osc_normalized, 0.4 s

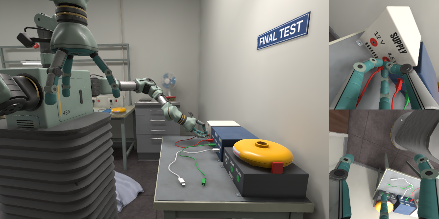R 332 -259 351, 0 0 -100, 0 100 0, 142, tips 0 -82 147, 71 41 147, -71 41 147. L 649 396 53, 82 20 -54, 55 3 84, 3, tips 0 4 144, 11 -5 145, -11 -5 145. Base. Camera 602 -616 386, -19 97 -18, 98 19 -1

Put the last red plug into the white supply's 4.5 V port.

[0.000, 0.000, 0.000, 0.000, 0.000, 0.000, -1.00, 0.000, 0.000, 0.000, 0.000, 0.000, 0.000, 0.000, 0.000, 0.000, 0.005, 0.009, -0.004, -0.302, -0.042, 0.005, 0.83, 0.000, 0.007, 0.004, 0.000, 0.000, 0.000, 0.000, 0.000, 0.000, 0.000, 0.000, 0.000]
